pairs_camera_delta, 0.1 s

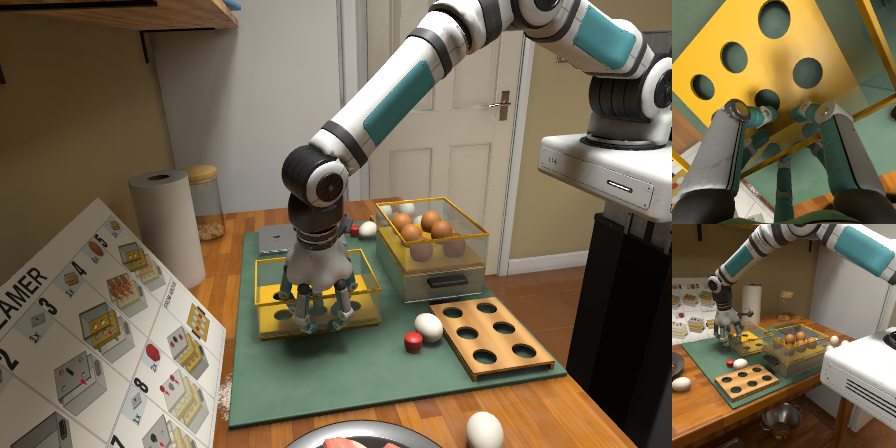R -25 148 718, 1 84 54, 17 53 -83, 39, tips 0 -27 146, 26 -9 146, 16 23 147, -16 22 146, -26 -8 147. Base. Camera 459, -4 -92 -38

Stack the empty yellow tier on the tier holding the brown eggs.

position x=+0 y=+0 z=+0 rotation rx=-0.1 ry=+0.0 rz=+0.1 grip=-1 thumb thumb_x=+0 thumb_y=+0 thumb_z=+0 index index_x=+0 index_y=+0 index_z=+0 middle middle_x=-1 middle_y=-1 middle_z=+0 ring ring_x=+0 ring_y=+0 ring_z=+0 little little_x=+1 little_y=+0 little_z=+0 | base forward=+0 left=+0 turn_left=+0.0
